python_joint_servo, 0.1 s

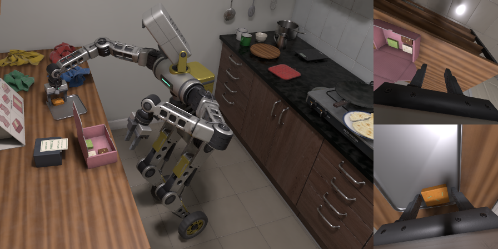R joints 98 52 -119 61 -83 73 -83, 526 -468 20, 1 -15 -99, 100 2 0, 73. L joints 110 68 -90 123 -86 82 -126, 417 234 206, 36 -15 -92, 7 99 -14, 44. Torso joints 356. Base. Camera 875 1224 1141, -48 -64 -60, -84 54 8
right.servo_j([1.708, 0.899, -2.081, 1.063, -1.452, 1.279, -1.449])
right.gripper.move(0.073)
left.servo_j([1.921, 1.189, -1.567, 2.152, -1.501, 1.433, -2.200])
left.gripper.move(0.044)
torso.move(0.356)
base.move(0.000, 0.000, 0.000)

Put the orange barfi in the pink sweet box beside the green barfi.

right.gripper.move(0.054)
